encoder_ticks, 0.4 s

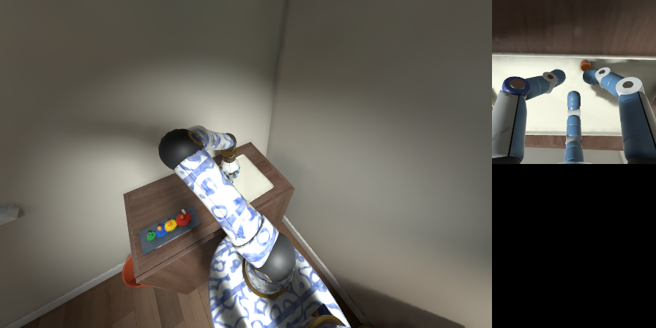R joints -27 49 -52 108 52 50 -27, 496 -91 51, 0 1 -100, 91 -42 0, 26, tips 0 -21 147, 18 11 147, -18 10 147. Torso joints 533. Base. Camera 8 110 755, 57 -34 -75, -51 -86 0
1744,2607,1460,3281,2636,2612,1738,26,0,-21,147,18,11,147,-18,10,147,533,0,0,2048

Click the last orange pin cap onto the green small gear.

1746,2611,1467,3286,2643,2600,1732,26,0,-21,147,18,10,146,-17,11,146,533,0,0,2048
